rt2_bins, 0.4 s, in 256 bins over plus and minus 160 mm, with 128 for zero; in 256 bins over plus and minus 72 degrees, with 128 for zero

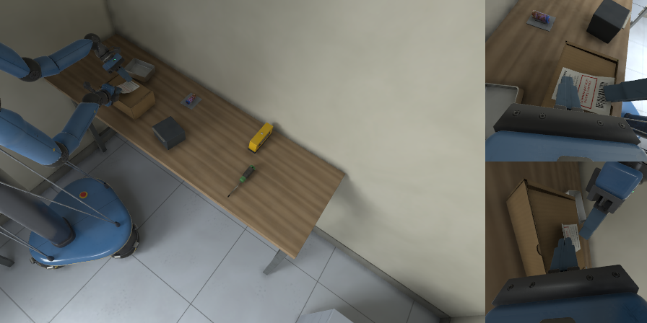R 515 159 126, 67 52 -53, 54 14 83, 0. L 595 195 127, 29 -65 -71, -91 -41 0, 0. Base. Camera 217 -969 1251, 40 33 -86, 75 -65 10

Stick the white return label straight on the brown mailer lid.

0 126 128 121 128 131 128 214 130 120 112 128 128 128 255 128 128 128
